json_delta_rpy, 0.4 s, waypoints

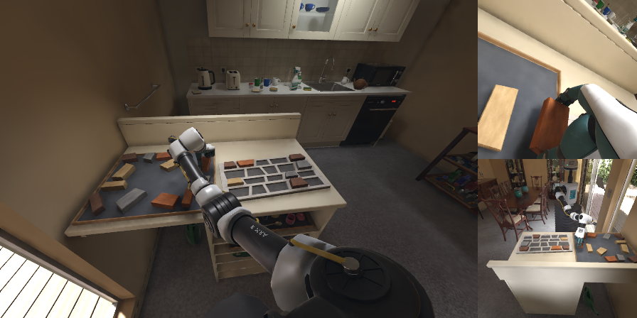R 678 -313 954, 0 0 -100, 65 -76 0, 82, tips 15 -1 125, 24 95 126, 6 98 125, -9 40 59, -21 40 54. Base. Head -38 36. Camera 80 -57 1463, 62 -50 -61, -61 -79 2

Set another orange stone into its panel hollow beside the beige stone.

{"arm": {"position": {"x": -51.1, "y": -10.7, "z": 11.8}, "rotation": {"roll": 0.1, "pitch": 0.0, "yaw": 23.9}, "grip": 0.70, "thumb": {"thumb_x": 1.9, "thumb_y": 46.7, "thumb_z": -5.3}, "index": {"index_x": -1.2, "index_y": -23.1, "index_z": 0.6}, "middle": {"middle_x": -0.8, "middle_y": -24.9, "middle_z": -2.0}, "ring": {"ring_x": -0.5, "ring_y": 1.4, "ring_z": -2.1}, "little": {"little_x": 0.0, "little_y": 1.2, "little_z": -2.0}}, "head": {"pan": 0.1, "tilt": 0.0}}
